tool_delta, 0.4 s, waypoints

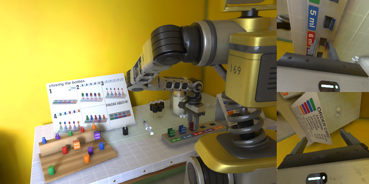R 542 312 1065, -11 93 36, -27 -37 89, 110. L 246 496 933, 0 100 0, -39 0 92, 34. Base. Camera 1293, -1 31 95, 100 4 0

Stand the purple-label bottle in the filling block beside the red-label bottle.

R500499499 L504502444500500500500 B500500500
